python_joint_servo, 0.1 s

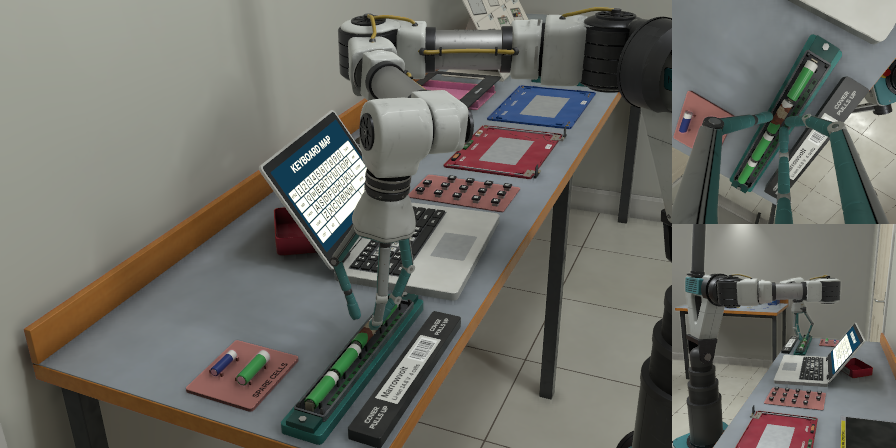R joints 98 41 -94 123 84 -92 -45, 540 -124 58, 8 -9 -99, -59 80 -12, 17, tips 0 -27 200, 8 4 199, -8 4 199. Torso joints 266. Base. Camera 1004 758 697, -38 -81 -44, -89 45 -5
arm.servo_j([1.710, 0.715, -1.633, 2.139, 1.471, -1.608, -0.784])
arm.gripper.move(0.017)
arm.move_thumb(0.000, -0.027, 0.200)
arm.move_index(0.008, 0.004, 0.199)
arm.move_middle(-0.008, 0.004, 0.199)
torso.move(0.266)
base.move(0.000, 0.000, 0.000)

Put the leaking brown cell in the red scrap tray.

arm.servo_j([1.685, 0.715, -1.649, 2.136, 1.438, -1.591, -0.784])
